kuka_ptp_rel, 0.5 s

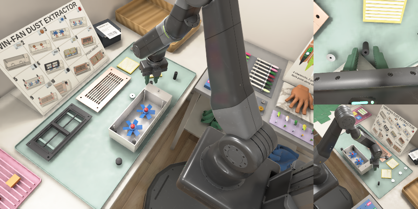R joints 18 48 95 0 37 18, 481 -205 53, 0 0 -100, -58 -81 0, 32. Torso joints 470. Base. Camera 205 380 790, 21 -54 -82, -85 -51 12

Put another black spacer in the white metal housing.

GRIP(0.0)
